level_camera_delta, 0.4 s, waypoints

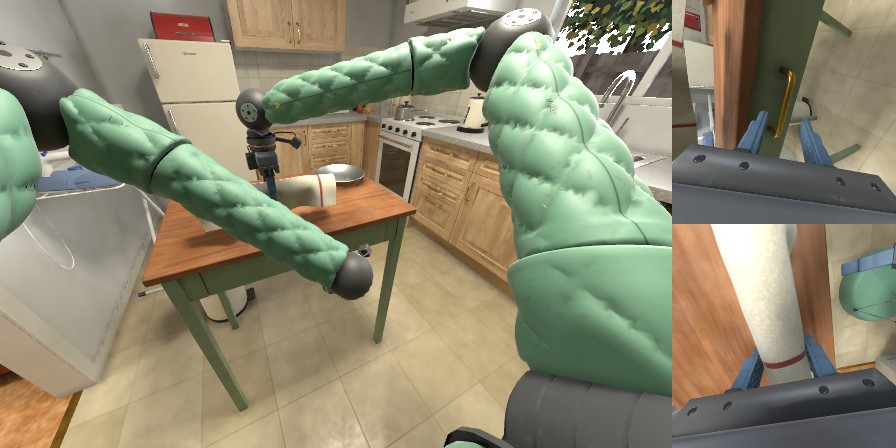R -182 272 575, 0 100 0, 41 0 -91, 52. L -49 424 460, -36 53 76, 23 85 -48, 44. Base. Camera 1240, 0 55 84, 100 0 0

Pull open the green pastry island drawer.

R497499500500500500490 L501499499 B500500500
